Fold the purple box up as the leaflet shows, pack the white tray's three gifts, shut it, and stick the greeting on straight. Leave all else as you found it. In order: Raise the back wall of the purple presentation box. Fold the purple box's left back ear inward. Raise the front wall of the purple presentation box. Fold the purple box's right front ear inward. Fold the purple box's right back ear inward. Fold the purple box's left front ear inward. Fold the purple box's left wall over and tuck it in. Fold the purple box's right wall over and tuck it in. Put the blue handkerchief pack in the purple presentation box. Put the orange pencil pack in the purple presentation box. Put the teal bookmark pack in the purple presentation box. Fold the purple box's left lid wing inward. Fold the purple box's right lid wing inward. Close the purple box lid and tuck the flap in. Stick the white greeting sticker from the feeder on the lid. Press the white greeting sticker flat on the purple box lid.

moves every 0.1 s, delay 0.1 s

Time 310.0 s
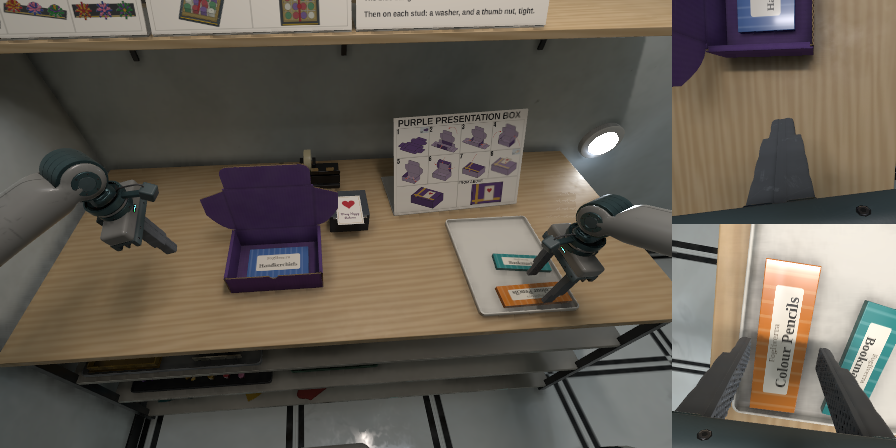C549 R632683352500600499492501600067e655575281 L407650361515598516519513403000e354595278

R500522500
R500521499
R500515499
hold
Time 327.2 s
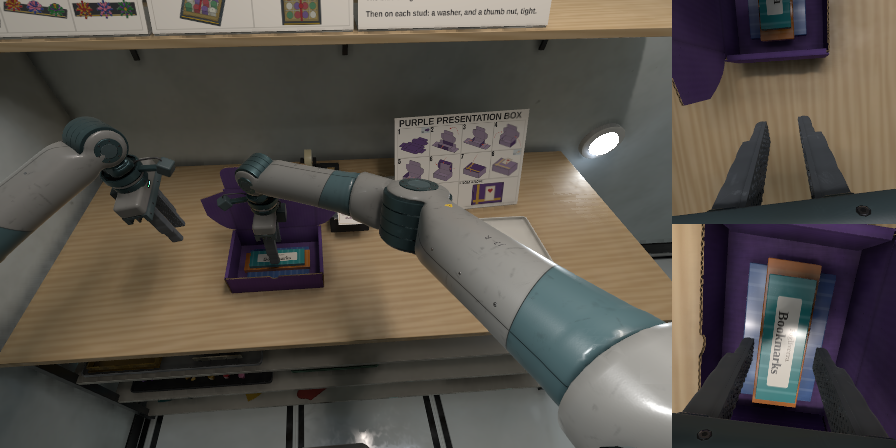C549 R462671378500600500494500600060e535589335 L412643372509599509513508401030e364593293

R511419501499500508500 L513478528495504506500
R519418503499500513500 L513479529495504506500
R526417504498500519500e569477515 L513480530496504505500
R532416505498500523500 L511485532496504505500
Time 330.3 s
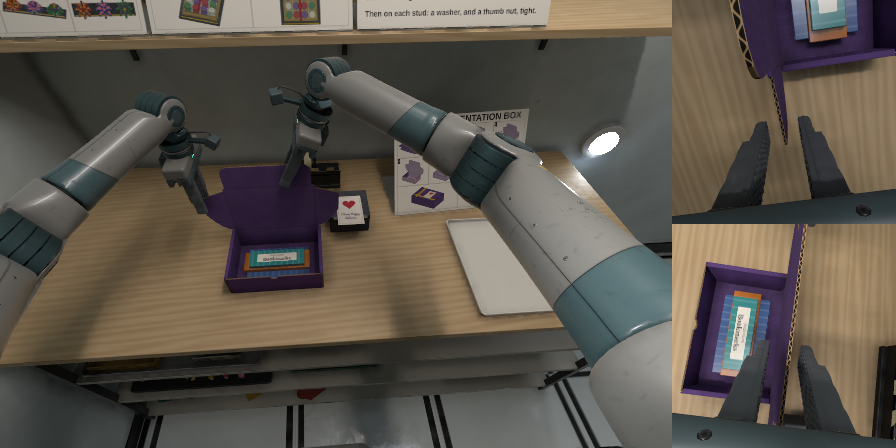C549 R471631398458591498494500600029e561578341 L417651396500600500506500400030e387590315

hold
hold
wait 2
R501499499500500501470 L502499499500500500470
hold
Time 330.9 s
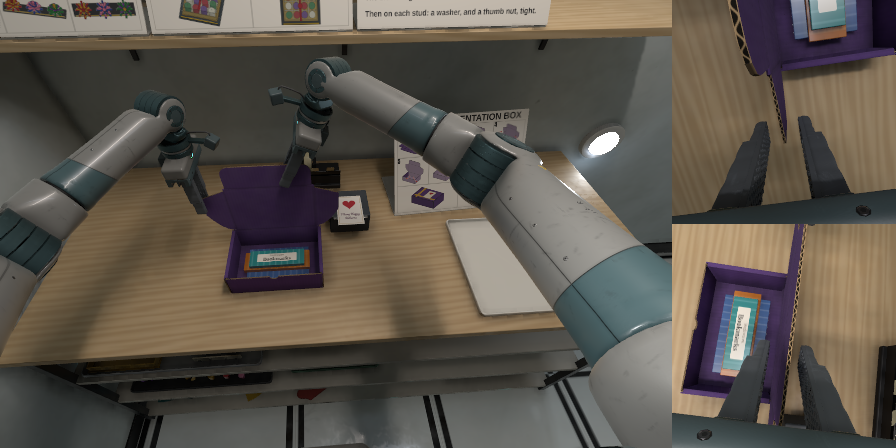C549 R471631398458591498494500600029e561578341 L417651395500600500506500400030e387590315

hold
hold
L501498499
hold
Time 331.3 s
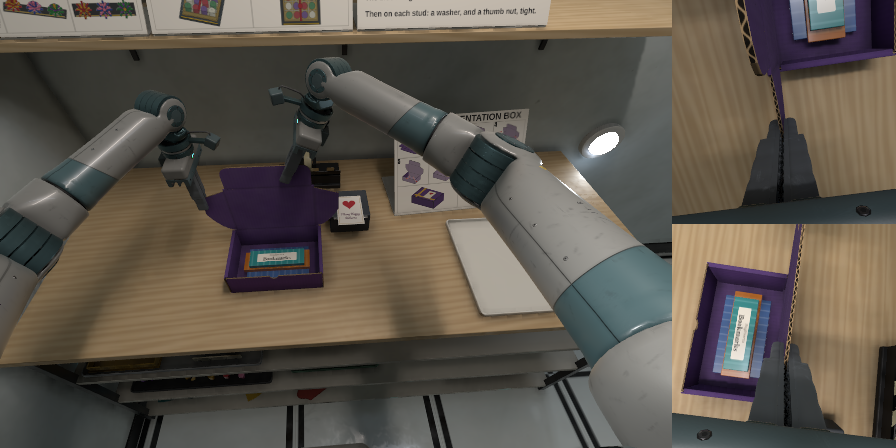C549 R471631398458591498494500600002e562578342 L417651395500600500506500400002e387590315

hold
R501500498510500501500
R502500496520500501500
R502501494529501502500
R503501493532501502500
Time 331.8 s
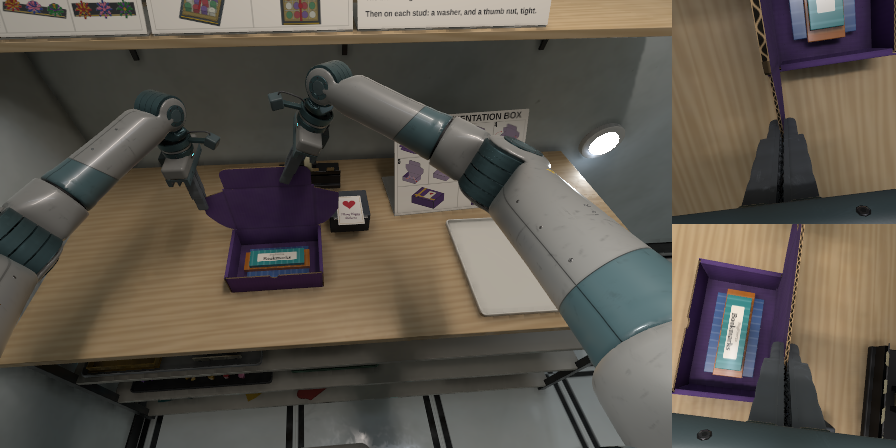C549 R471631398457590512494484599002e569581340 L417651395500600500506500400002e387590315

R502502493533500502500
R501503493533500503500
R501503494534500503500
R501503494534500503500
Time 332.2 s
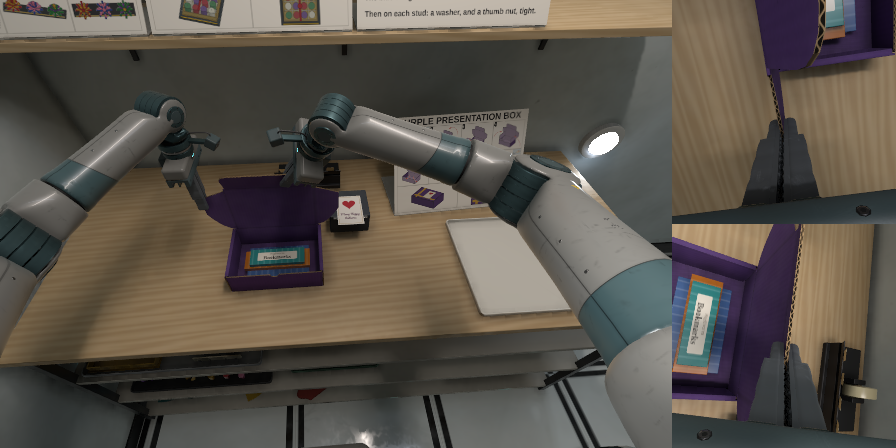C549 R471632396456579542495451587002e580588337 L417651396500600501506501400002e387590315

R501504494533500503500
R501504495533500503500
R501504495533500503500
R501505496533500503500
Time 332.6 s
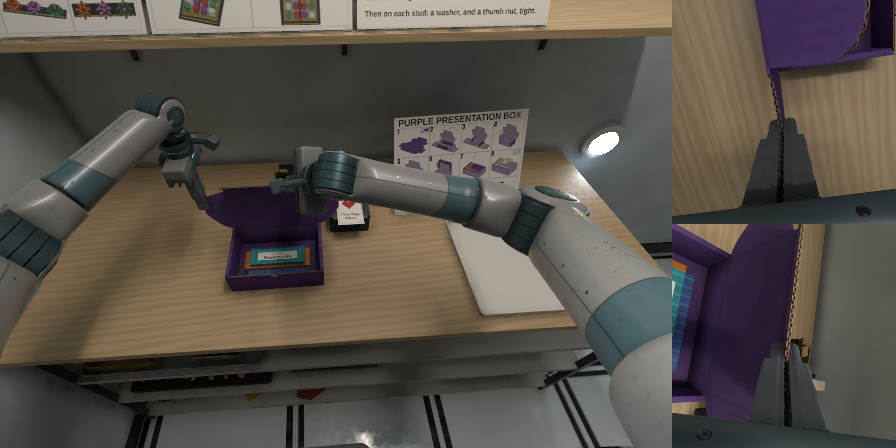C549 R471633395454561564496426568002e584596332 L417651396500600501506501400002e387590315

R501505496533500502500
R501505497533500502500
R501505497533501502500e499548465
R501505497532501502500e496544465
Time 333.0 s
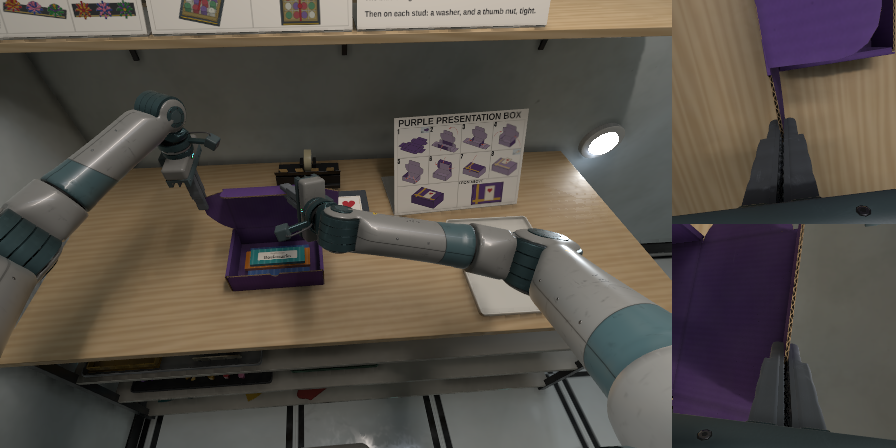C549 R471635394452530582498406534002e586615320 L417651396500600501506501400002e387590315

R501503496524501502500
hold
hold
R501499499502501500500
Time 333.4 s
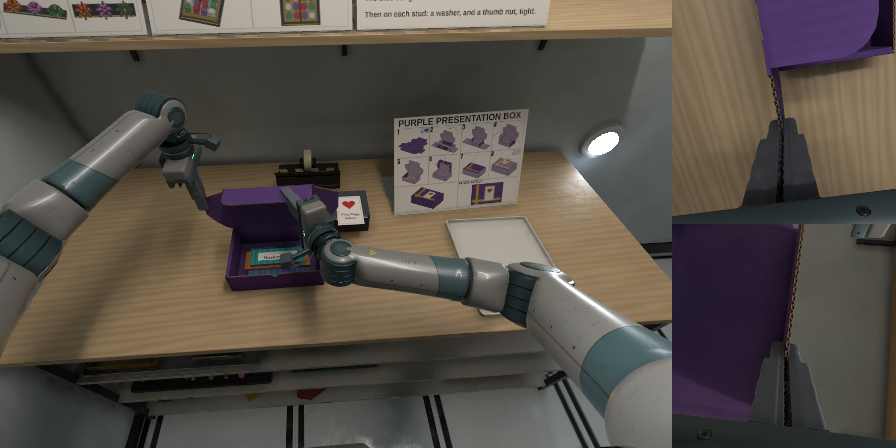C549 R471636393452513587499401514002e586623314 L417651396500600501506501400002e387590315

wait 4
R503499500
hold
hold
hold
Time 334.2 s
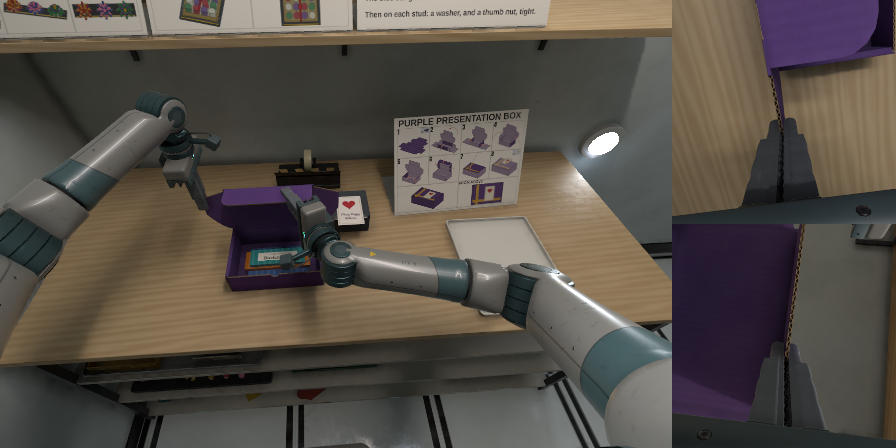C549 R471636393452513587499401514002e586623314 L417651396500600501506501400002e387590315

R502499499501501500528
hold
hold
R501499498
R502498497498500500500
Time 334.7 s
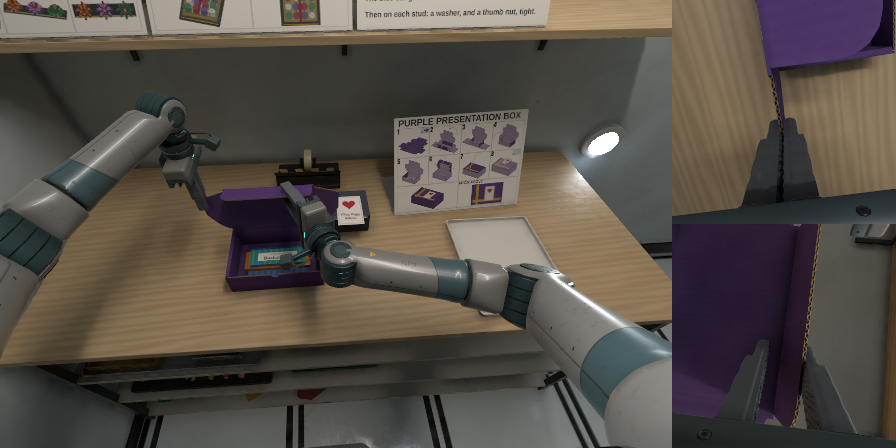C549 R471636394453512587499401513030e586623313 L417651396500600501506501400002e387590315

R509490489489500500500
R516481478479500499500
R524476472469501497500
R528477472463502494500
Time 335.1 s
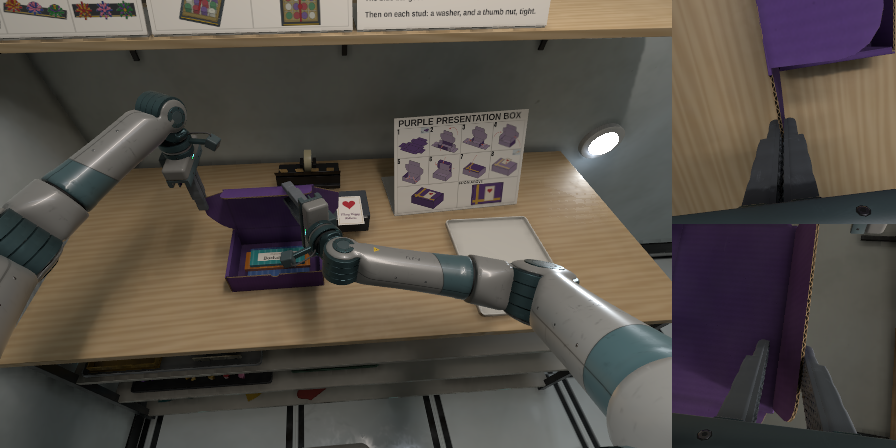C549 R473634392453520586499402522030e588620315 L417651396500600501506501400002e387590315

R531483480460504490500e511437539
R532490489459506487500e502435540
R533496499459507484500
R533500506459508483500
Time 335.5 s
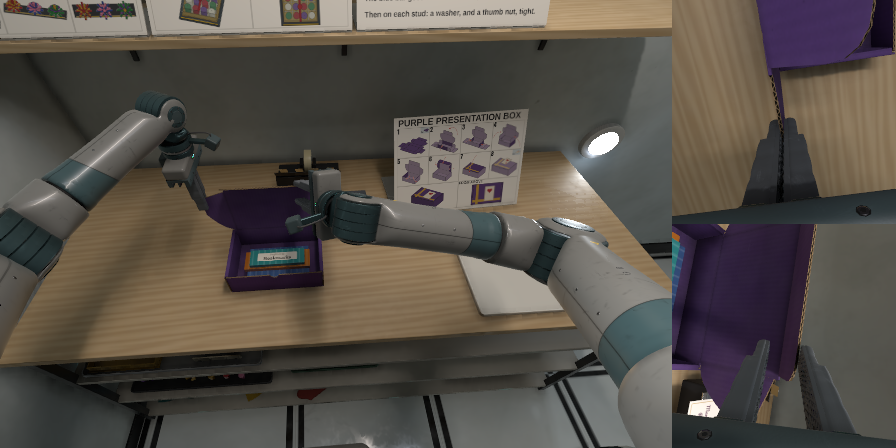C549 R482629386459554573494418558030e593603326 L417651396500600500506500400002e387590316

R534502509459509482500
R534502511460509482500
R534504512460509482500
R532505514461509483500
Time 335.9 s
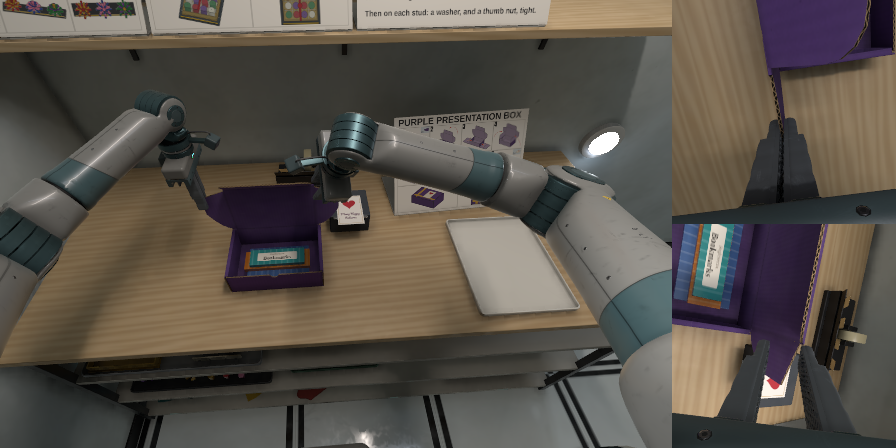C549 R494630389480589541489456589030e586583337 L417651396500600500506500400002e387590315

R528511518465508485500
R521520526473506488500
R514525529481504492500
R509520522489503495500
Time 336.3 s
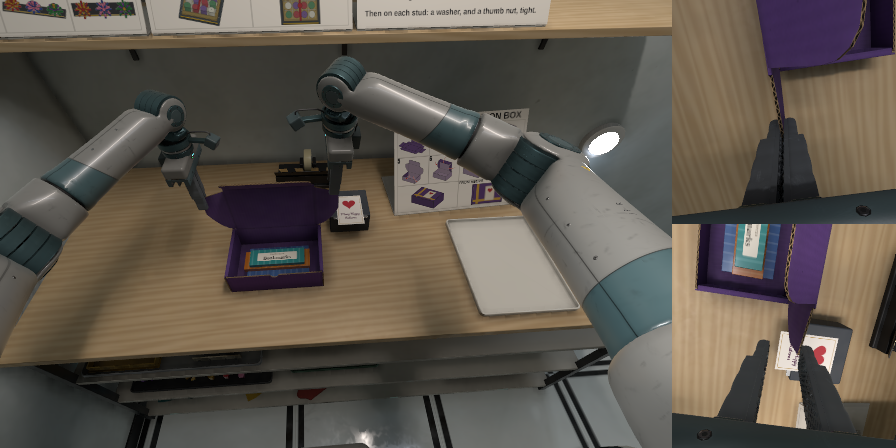C549 R502634396497600507493493599030e571576341 L417651395500600500506500400002e387590315

R505511513
R503504504
hold
hold
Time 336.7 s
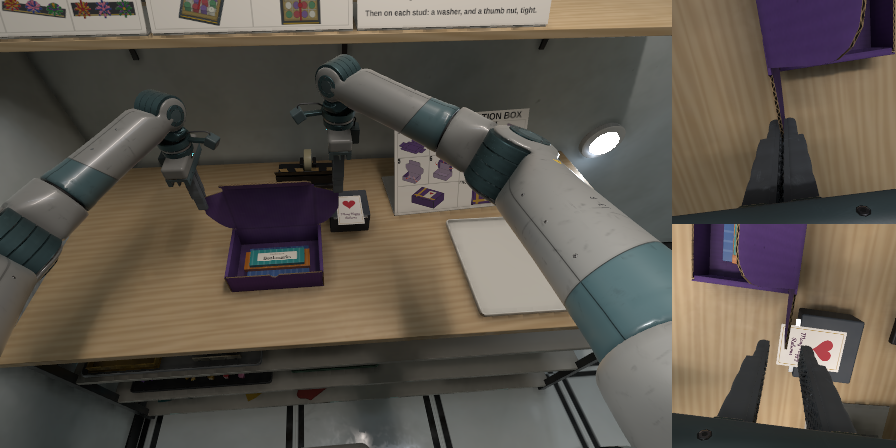C549 R503638400500600500495500600030e566576342 L417651395500600500506500400002e387590315

hold
hold
hold
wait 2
R501511500
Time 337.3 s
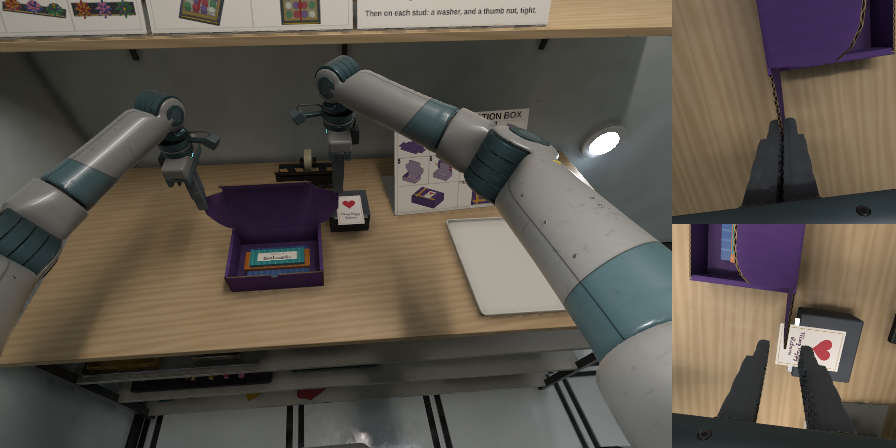C549 R503638400500600500495500600030e566576342 L417651395500600500506500400002e387590315

R500524501500499500500
R500535502
R500536502
R501527501
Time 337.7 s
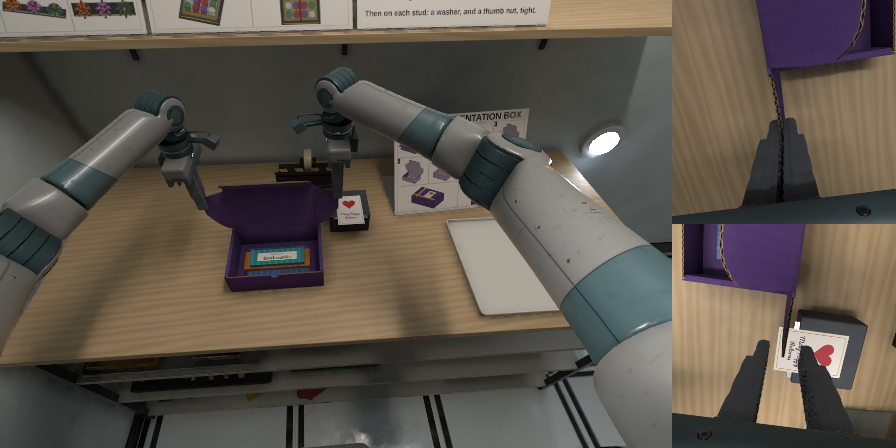C549 R503645401500600500494500600030e565578341 L417651395500600500506500400002e387590315

hold
hold
hold
hold
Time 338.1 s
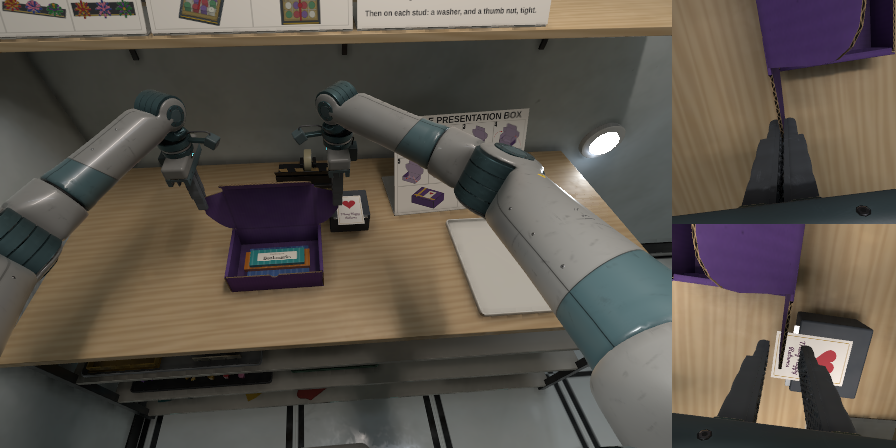C549 R503651401500600500494500600030e564582340 L417651395500600500506500400002e387590315

hold
R502499499500500500470
hold
hold
R501499499
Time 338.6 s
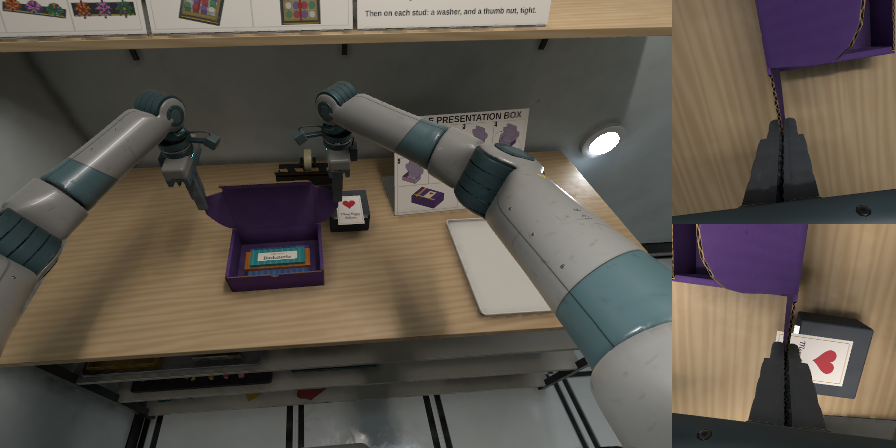C549 R503651401500600500494500600002e564582340 L417651395500600500506500400002e387590315

hold
hold
R500499494501511500500 L502498494500490500500
R500499488501521500500 L504498490500479500500
R499499484501530500500 L505499486500470500500
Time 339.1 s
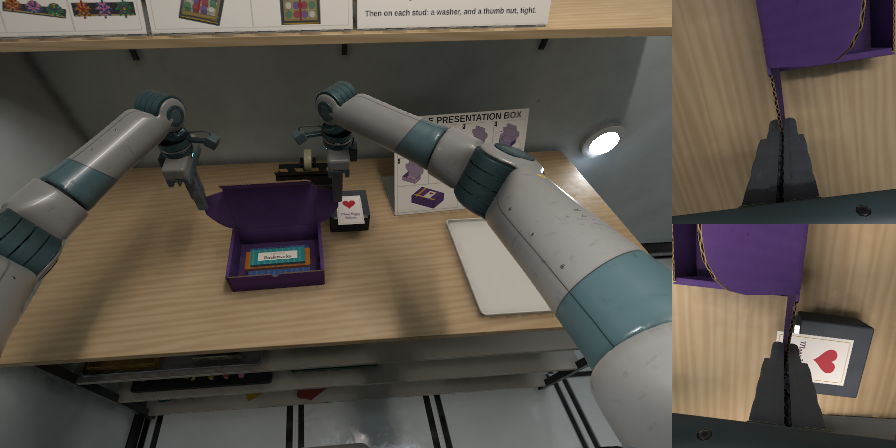C549 R503651401500600500498500600002e564582340 L417651395500600500510500401002e387590315

R498499482500533500500e505507497 L507498484500467500500
R496499482500535500500 L508498484499465500500
R494499482500535500500 L510498485499465500500
R493499482500536501500 L511499485499464500500
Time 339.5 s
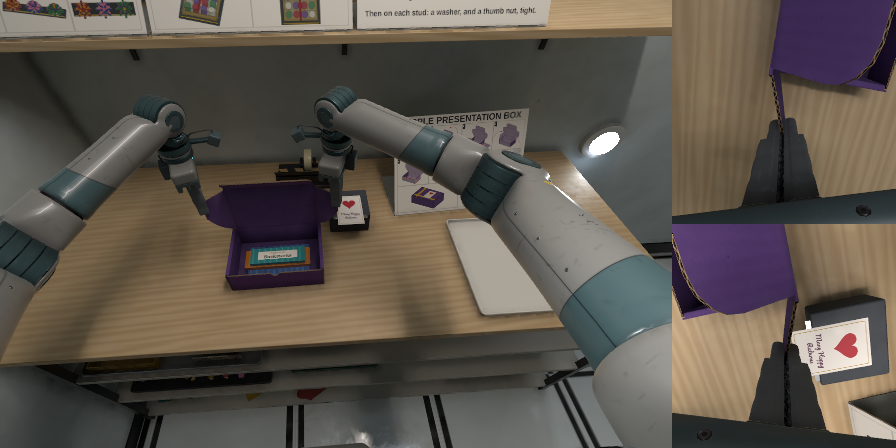C549 R503651396500600501532499595002e567585339 L418651391500600501543501410002e385593312

R492499483500535501500 L512499485499464500500
R491499484500536500500 L514499486500464500500
R489499485500536500500 L514498487499464500500e507509499
R488500487500536501500 L515499488499464500500e507506501
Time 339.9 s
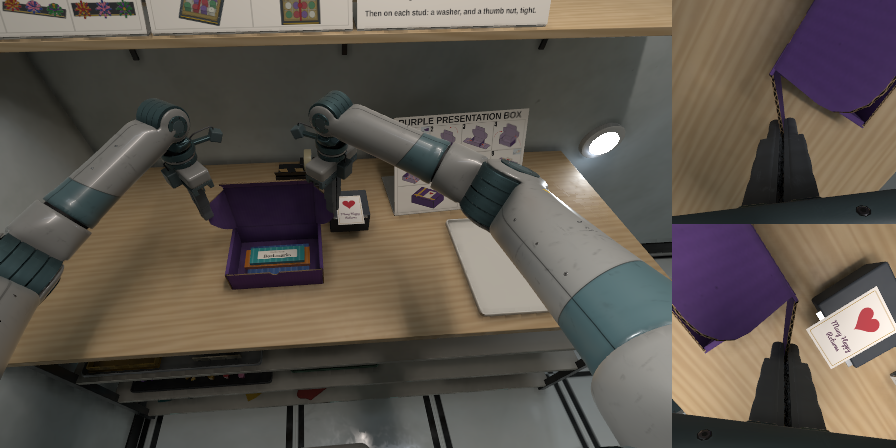C549 R499651391500600501568499573002e567589338 L422651386500600501577501436002e386598310

R487499488500535501500 L516498490499465500500e504500502
R487500489500535501500 L517499491500465499500e504501502
R486500489501535501500 L517499491501465499500
R485501490503535501500 L518500492502464499500e506507500
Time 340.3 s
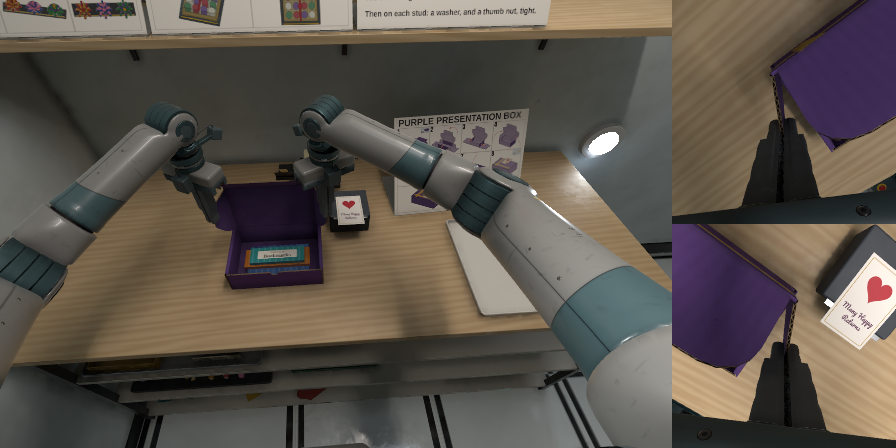C549 R495651388500600501588500547002e564591337 L426651384500600501593500464002e386599310

R485501490504535502500 L518500492504465499500e502505498
R486504489507532503500 L518503491507468499500e497507494
R489507487512527503500 L515505489511473499500
R493512483519518504500 L511511484519481499500
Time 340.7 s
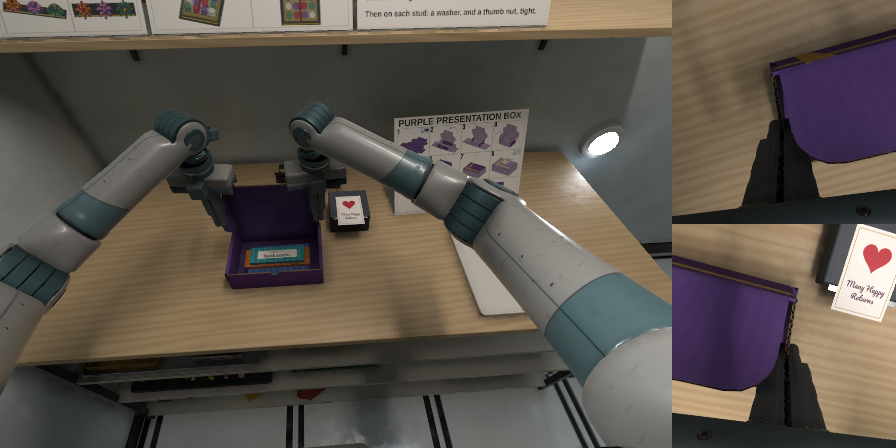C549 R490652385500600506599500514002e562595335 L432652382499600506600501499002e386601309

R497517479526510504500 L507516480526489500500
R501522477531505503500e532535478 L505521477531495501500e473536443
R502526477534502503500e531536475 L503524477533498502500e476540436
R503528479534501503500 L502526479534499502500
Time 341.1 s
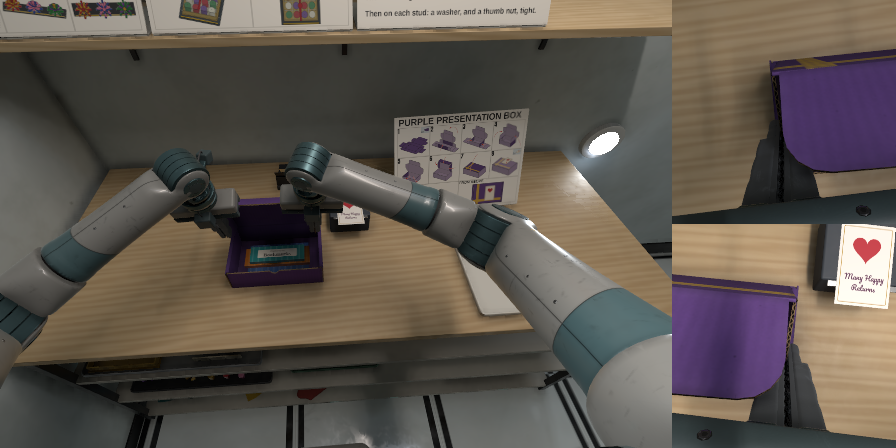C549 R489657380498595533600501502002e568605331 L434657377498595533599499511002e379609297

R503530482535500503500 L502528482535499502500
R503531485535500503500 L502529485535500503500
R502530486534500503500 L502528487533500503500
R502522489525500502500e506528476 L502520489525500502500
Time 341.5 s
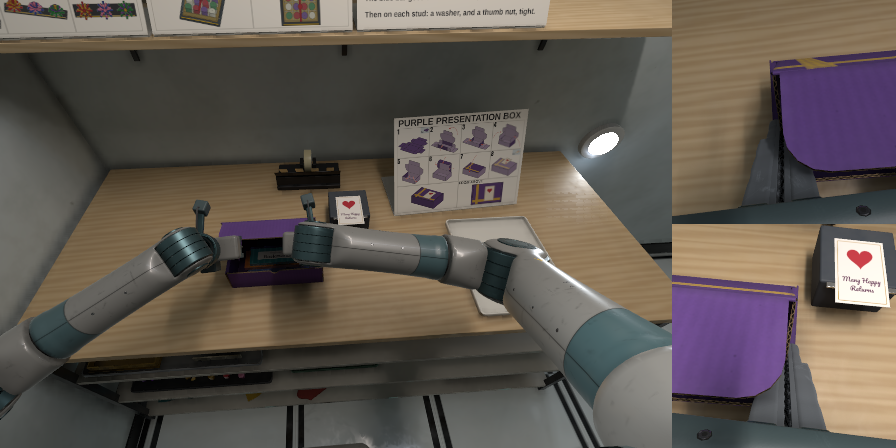C549 R489666376496576564600503503002e576616322 L434667372496576564599497511002e373621277

hold
hold
hold
hold
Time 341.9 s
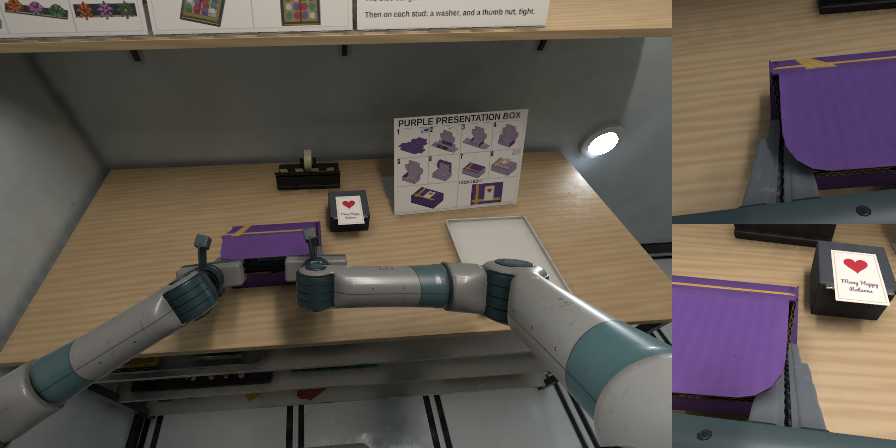C549 R489670374495564576600504503002e577623317 L435670370495564576599496510002e373628265

hold
R501500498501501500540
R501500498501501500540
R501500499501500500534
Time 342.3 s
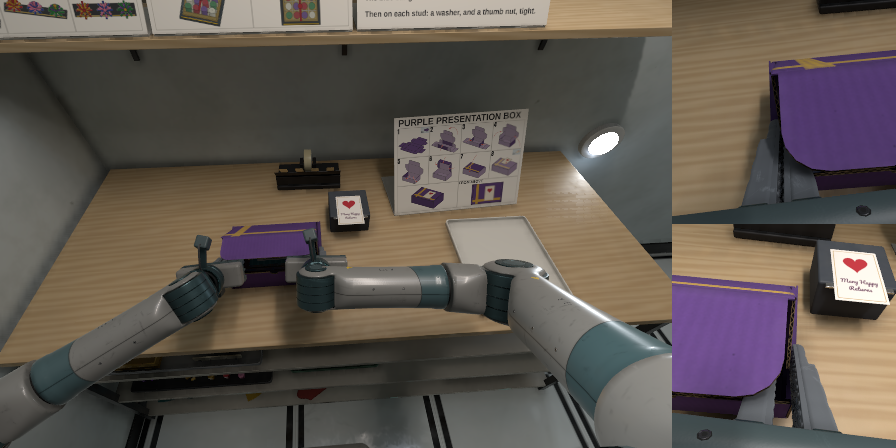C549 R489671374495564577600504503028e577623316 L434670370495564576599496510002e373628264

R500499500500500500500
R501497497
R503485484
R507473471501498498500
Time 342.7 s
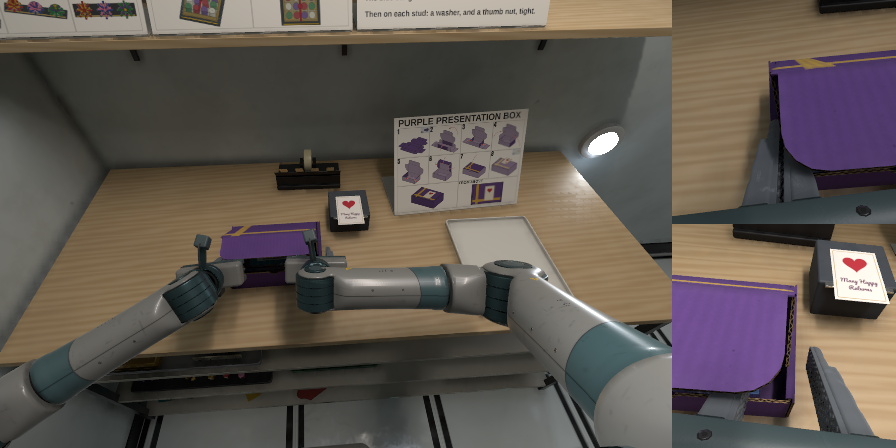C549 R489671374495564577600504503047e577623316 L434670370495565576599496510002e373628265

R522467472502491492500e525486506
R536468482504483485500e542472512
R538469494506477479500e545461519
R529470500507473475500e538456522
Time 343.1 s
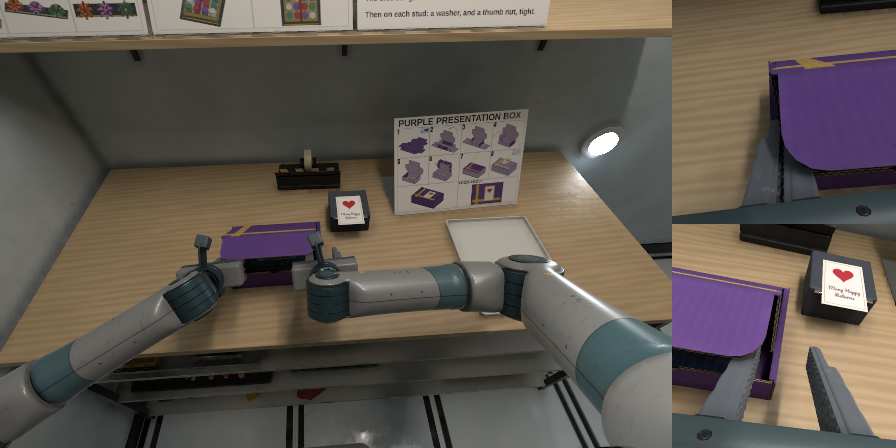C549 R496662366493563578599495513047e583621317 L435670370495564576599496510002e373628265

R514468503507472473500e524453526
R504467503507471472500e513452527
R496466503507471473500e506451527
R491467502507471473500e501450527
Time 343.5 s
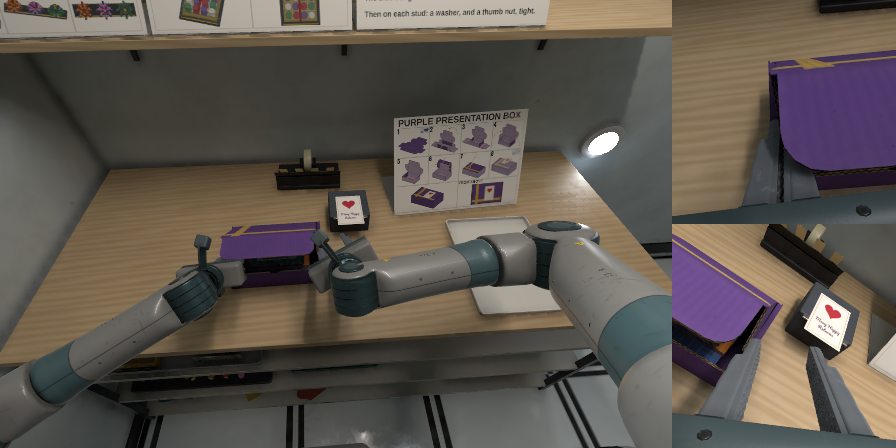C549 R500652367486560579585467540047e592607324 L434670370495565576599496510002e373628265

R482467501507471473500
R473469499507471473500
R459473495507472474500
R448477492507473474500e451459527
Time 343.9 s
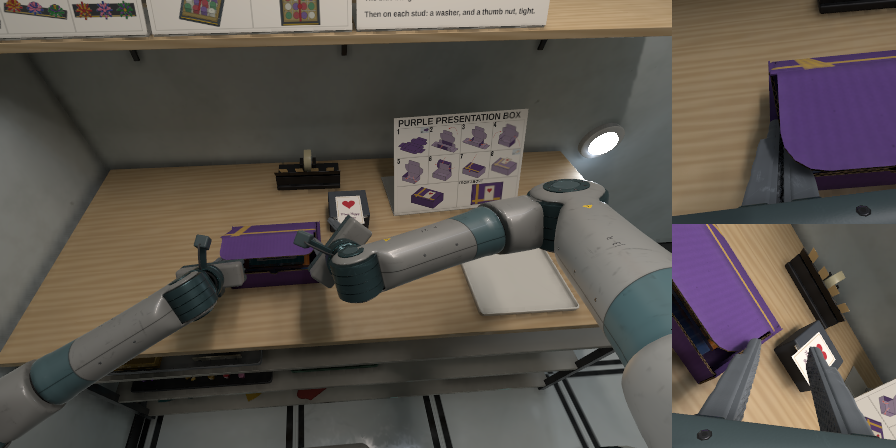C549 R494642368479559578556442559047e591592332 L434670370495565576599496510002e373628264

R438480489507473475500e439460525
R434482488506474476500e435459522
R435487488506475477500e435461517
R441494489505477479500
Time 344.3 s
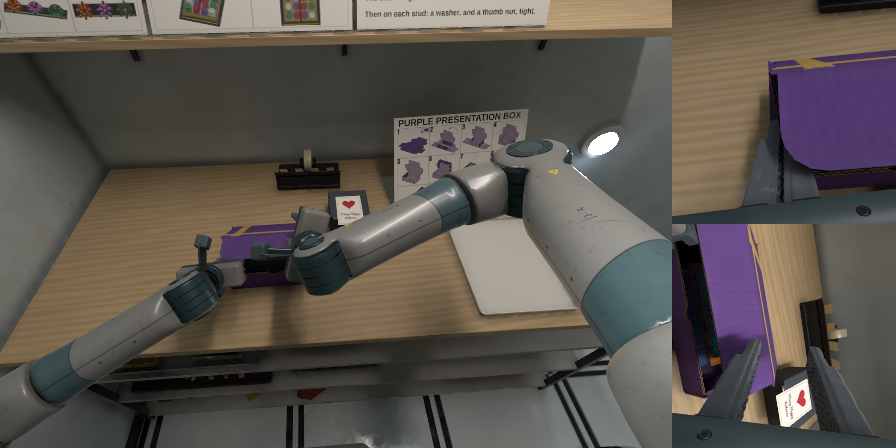C549 R473636365472560575516426566047e570577342 L435670370495565576599496510002e373628264

R458509492504483485500
R476521495502490491500
R491521497
R498513498
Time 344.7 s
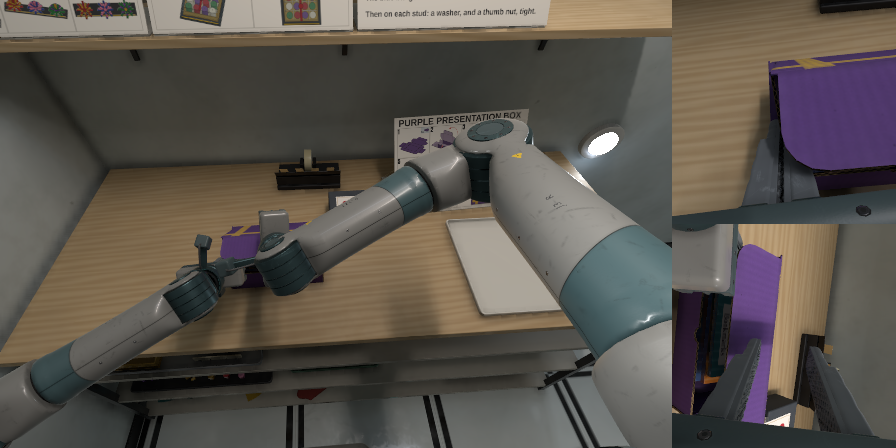C549 R463639363470562573497423564047e560573343 L435670370495565576599496510002e373628265

hold
hold
hold
hold
L501499499501501500528
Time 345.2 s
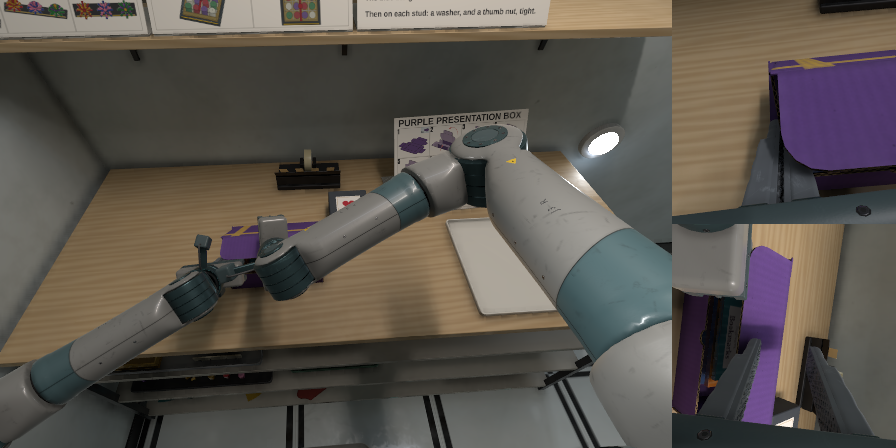C549 R462642363470562572496423564047e559576343 L435670370495564576599496510002e373628264

hold
R501499499
L501499499500500500500
L501491490
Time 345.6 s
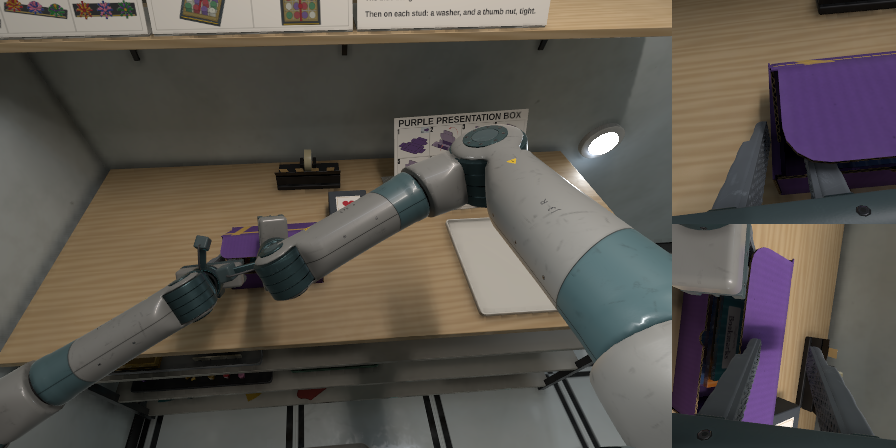C549 R462642363470562572496423564047e559576343 L435670370495564577599496510030e373628264

L501478475e489493493
L489470467e477483485
L469472471e464471479
L454481488495501498500
